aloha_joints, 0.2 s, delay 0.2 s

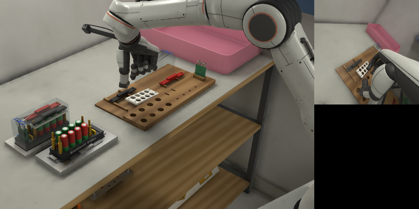R joints -22 34 75 -57 77 66, 734 165 888, -4 6 -100, 62 -78 -7, 21, tips 23 37 155, 24 96 157, 9 61 106, -14 57 94, -30 55 84. Torso joints 393. Camera -343 787 1604, 70 -47 -54, -54 -84 4
[-0.390, 0.589, 1.313, -0.989, 1.339, 1.152, 0.15, 0.023, 0.037, 0.155, 0.024, 0.096, 0.157, 0.009, 0.061, 0.106, -0.014, 0.057, 0.094, -0.030, 0.055, 0.084, 0.393]

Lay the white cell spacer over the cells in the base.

[-0.350, 0.718, 1.195, -1.021, 1.493, 1.288, 0.15, 0.023, 0.036, 0.155, 0.023, 0.096, 0.157, 0.009, 0.061, 0.106, -0.014, 0.057, 0.093, -0.030, 0.055, 0.084, 0.393]
